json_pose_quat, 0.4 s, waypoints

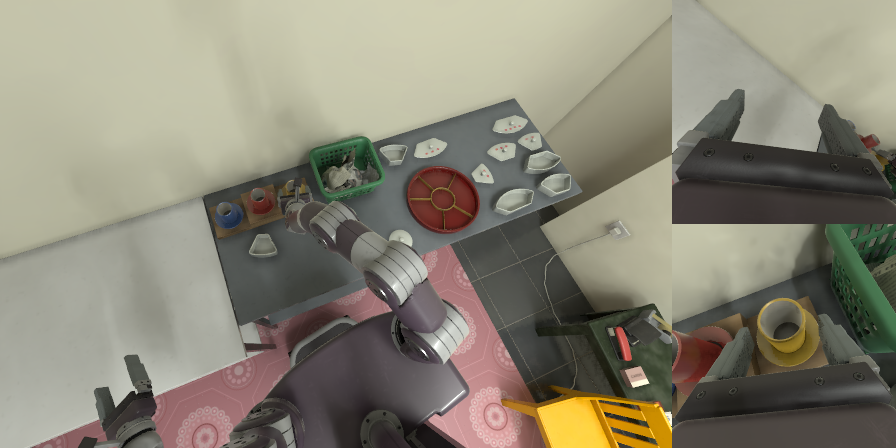R 637 -158 85, 71 -28 -64, -37 -93 -1, 82. L 343 448 272, 95 13 -28, 22 -92 33, 94. Base. Camera 154 20 1092, 28 -22 -93, -53 -85 4
{"right": {"position": [0.637, -0.158, 0.085], "rotation": [0.076, 0.890, -0.172, 0.416], "gripper": 0.082}, "left": {"position": [0.343, 0.448, 0.272], "rotation": [0.064, 0.775, 0.192, 0.598], "gripper": 0.094}, "base": [0.000, 0.000, 0.000]}

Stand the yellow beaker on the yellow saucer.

{"right": {"position": [0.575, -0.150, 0.133], "rotation": [0.078, 0.889, -0.173, 0.416]}, "left": {"position": [0.342, 0.448, 0.272], "rotation": [0.064, 0.775, 0.192, 0.599]}}
